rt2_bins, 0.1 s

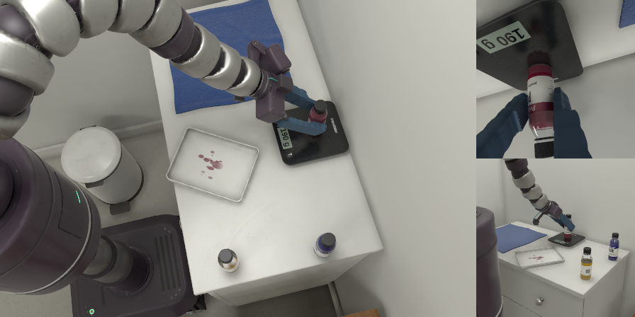R 735 114 77, 71 -17 -68, 24 97 1, 39. Camera 500 -338 1041, 2 37 -93, 97 -22 -7

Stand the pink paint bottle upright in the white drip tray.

0 128 129 134 128 128 128 191
